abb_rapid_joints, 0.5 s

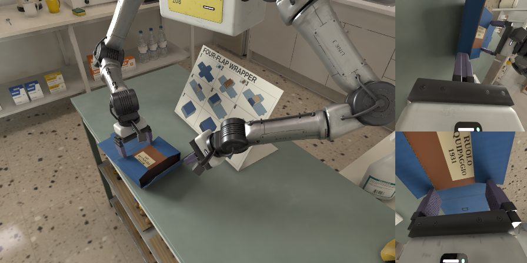R joints 21 24 -63 105 30 -88 -18, 344 -58 55, 2 10 -99, 99 -15 1, 94. L joints 9 57 -57 120 55 -32 48, 317 169 113, 24 -67 -70, -6 -73 68, 0. Torso joints 523. Base. Camera 774 564 719, -60 -48 -64, -62 78 -1
T_ROB_R: MoveAbsJ [20.6,23.6,-62.6,105.2,30.4,-87.8,-18.2], vmax, fine, tool0;
T_ROB_R: g_MoveTo 93.6;
T_ROB_L: MoveAbsJ [9.4,57.1,-57.0,120.3,54.5,-31.9,48.5], vmax, fine, tool0;
T_ROB_L: g_MoveTo 0.0;
Set_torso [522.9];
Set_base [0.0,0.0,0.0];

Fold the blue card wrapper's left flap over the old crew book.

T_ROB_R: MoveAbsJ [20.4,23.4,-62.8,104.7,30.3,-87.7,-18.1], vmax, fine, tool0;
T_ROB_L: MoveAbsJ [19.4,47.0,-63.9,115.6,68.0,-44.8,41.5], vmax, fine, tool0;
Set_base [-0.2,0.1,0.0];
